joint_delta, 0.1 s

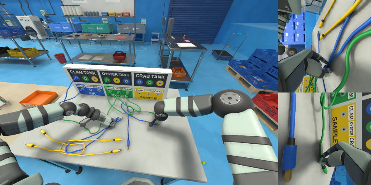R joints 113 10 53 103 62 32 -31, 554 -97 814, 22 -44 -87, 92 40 3, 0, tips 13 33 106, 13 46 106, 5 38 53, -8 36 47. L joints 123 67 38 111 24 -33 -163, 441 222 814, 46 -26 -85, 44 90 -4, 7, tips 13 -26 104, 13 -55 105, 5 -36 62, -8 -34 55. Torso joints 629. Base. Head 7 41. Camera 138 12 1370, 74 9 -66, 12 -99 0

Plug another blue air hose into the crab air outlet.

R500501500500499500499501t503527487i506473486m500500500r500500500 L500500500500500500500495t500496500i500504500m500500500r500501499
